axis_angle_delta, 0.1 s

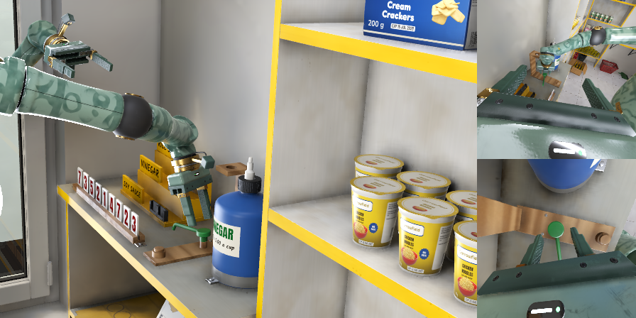R 582 -174 902, 12 -31 -94, -93 -36 0, 54. L 444 153 1219, 25 -93 -28, -97 -24 -5, 110. Base. Camera -298 -1544 1539, 56 78 -28, 82 -57 5

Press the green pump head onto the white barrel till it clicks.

right position: 0.4 -0.7 -2.5; rotation: -0.01 -0.24 -0.97 0.2; gripper: 4.7
left position: 0.0 0.0 0.0
base: 0.0 0.0 0.0
